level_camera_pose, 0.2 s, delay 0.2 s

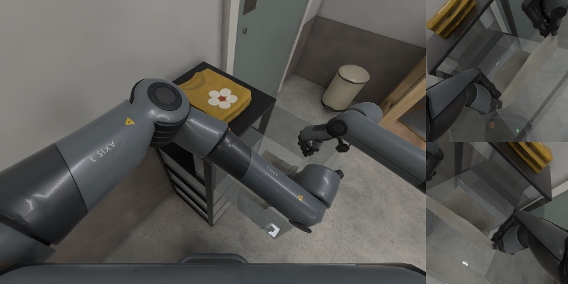R 342 597 372, 19 97 -16, -73 25 64, 0, tips 13 43 124, 24 48 124, 6 52 126, -13 48 121. L 208 601 215, 14 97 -22, 52 -26 -82, 0, tips 14 -40 124, 24 -48 124, 6 -49 126, -13 -48 121. Base. Head 0 55. Camera 1404, 0 82 57, 100 0 0
R585649343519597484427525564000t500500500i500500500m500500500r500500500 L552650304514597478552474418000t500500500i500500500m500500500r500500500 B500500500 E500500

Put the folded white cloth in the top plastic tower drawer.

R582650345521596482427528563000t508533483i498480490m500486492 L548651306515596475551471419000t508467484i498518492m500512493 E501500
